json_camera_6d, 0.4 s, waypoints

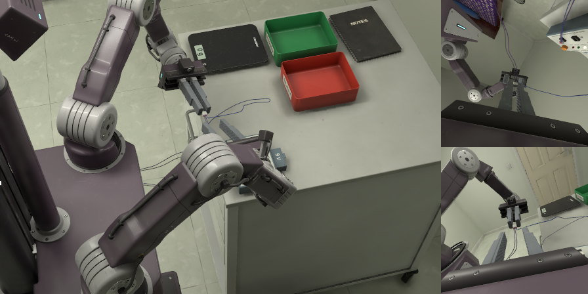R -13 -48 1574, -51 -53 68, 85 -20 48, 38. L -44 -96 1614, 43 72 -54, 87 -18 46, 10. Camera 2083, -1 -60 -80
{"right": {"position": [-0.013, -0.048, 1.574], "rotation": [0.121, -0.824, -0.554, 0.854, -0.197, 0.481], "gripper": 0.038}, "left": {"position": [-0.044, -0.096, 1.614], "rotation": [-0.236, 0.666, 0.708, 0.873, -0.175, 0.456], "gripper": 0.010}}

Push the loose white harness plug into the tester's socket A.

{"right": {"position": [-0.020, -0.039, 1.587], "rotation": [0.261, -0.641, -0.721, 0.854, -0.195, 0.482], "gripper": 0.038}, "left": {"position": [-0.044, -0.096, 1.614], "rotation": [-0.235, 0.667, 0.707, 0.873, -0.175, 0.455], "gripper": 0.000}}
